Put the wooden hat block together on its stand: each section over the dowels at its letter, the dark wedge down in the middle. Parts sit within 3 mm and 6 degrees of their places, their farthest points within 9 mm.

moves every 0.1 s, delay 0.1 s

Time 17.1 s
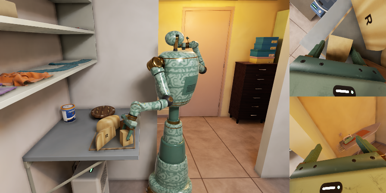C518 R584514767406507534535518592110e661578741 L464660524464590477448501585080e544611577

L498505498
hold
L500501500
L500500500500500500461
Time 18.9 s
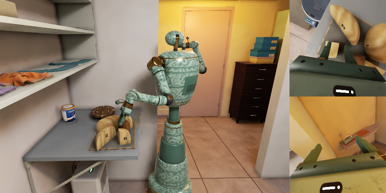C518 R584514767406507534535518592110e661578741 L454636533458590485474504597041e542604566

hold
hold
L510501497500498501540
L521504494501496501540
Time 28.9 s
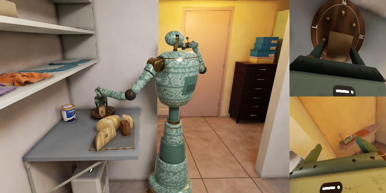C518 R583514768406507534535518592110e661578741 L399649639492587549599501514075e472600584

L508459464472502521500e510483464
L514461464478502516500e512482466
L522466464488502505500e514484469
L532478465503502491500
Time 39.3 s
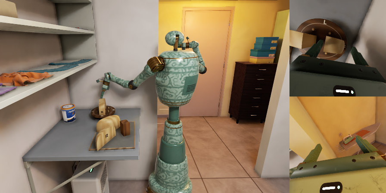C518 R584514768406507534535518592110e661578741 L391633675465593490484504599088e473595647

L500505500500500500460
L500510500500500500460
L500513499500500500460
L501515499
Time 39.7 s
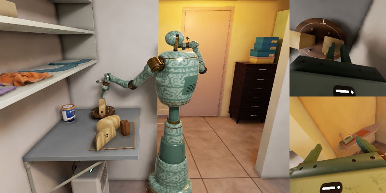C518 R584514767406507534535518592110e661578741 L391636675465593490484505599006e472595647

L501518498
L501525498
L501527499
hold
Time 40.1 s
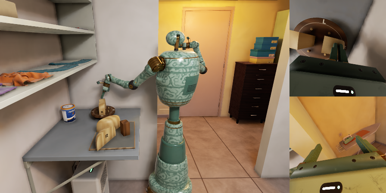C518 R585514767406506534535518592110e661578741 L391637675463592489484505599005e472595646

hold
hold
L500523499
L502524500
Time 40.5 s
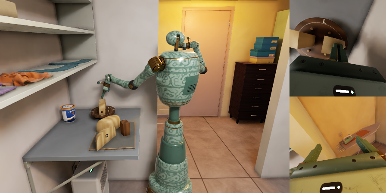C518 R585514767406506534535518592110e661578741 L391637675463592488483506598005e472595646

L502524500
hold
hold
hold
L499511499501500499494
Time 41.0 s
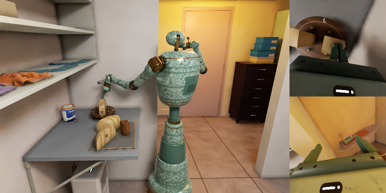C518 R585514767406506534535518592110e661578741 L392638675463592488483506598006e473596646

L500502499500499500500
L499501502501500500508
L499500501501500500500
L501500498
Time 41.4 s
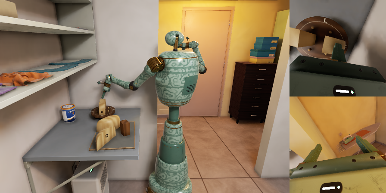C518 R583514767406507534535518592110e661578741 L392638675463592488483506598005e475597647

L501498498
L504491500
L507483502
L508482503
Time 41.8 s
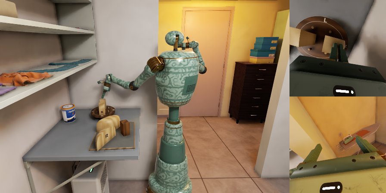C518 R584514767406507534535518592110e661578741 L393636675463592488482506598006e475597647

L507484503500500500540
L504490501500500500540
L501497499500500500540
L499500499500500500540
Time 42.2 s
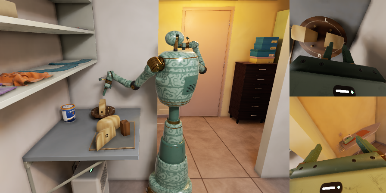C518 R584514768406507534535518592110e661578741 L396629676463592488483505598045e478597650

L499501500500500500537
L500500500
hold
hold
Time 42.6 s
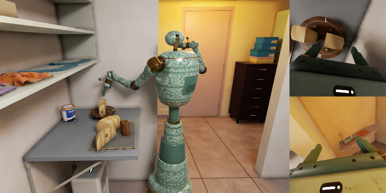C518 R584514768406507534535518592110e661578741 L395629676463592488483506598091e477597650

hold
L505501489500499500500e504508493
L510501476
L515502463500496500500
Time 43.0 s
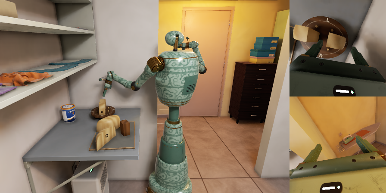C518 R583514768406507534535518592110e661578741 L397630673463592488482506598091e478598649

L520503454500493500500
L522503449499492500500
L522503449499492500500
L522502448499491500500e519516485
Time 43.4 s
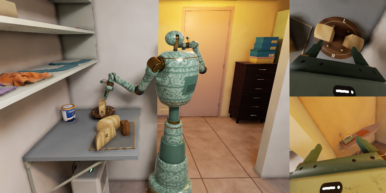C518 R584514767406507534535518592110e661578741 L405630652464592485473505596091e487607644

L522502448499491500500e517514485
L522502448499491499500e516512486
L522502449500490499500e515510487
L522502450501490500500
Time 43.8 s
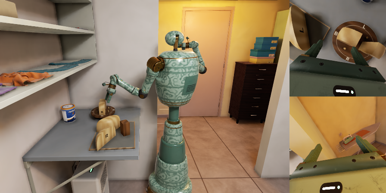C518 R584514767406507534535518592110e661578741 L413631632466592480462506592091e495614637

L523503450502491499500
L523503449502491499500
L522502450502491499500e506505488
L522504450502491498500e504505486
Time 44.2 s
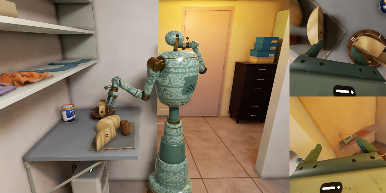C518 R584514767406507534535518592110e661578741 L424632607470593478448503585091e501617632

L520507450502491499500e503505484
L516513453502493499500e506506479
L511517460501494500500
L505518474
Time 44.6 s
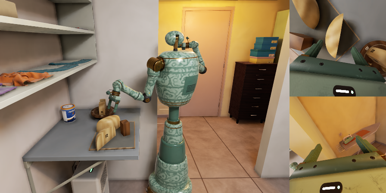C518 R584514767406507534535518592110e661578741 L431635588473594478439501579091e503619624

L500515488
L498509496
L498504499
L499501499
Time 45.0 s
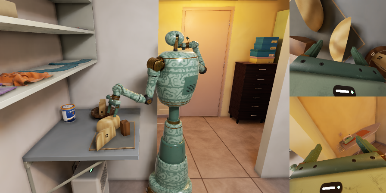C518 R584514767406507534535518592110e661578741 L431642581474594478436501577091e506621618

hold
hold
hold
hold
L499510499
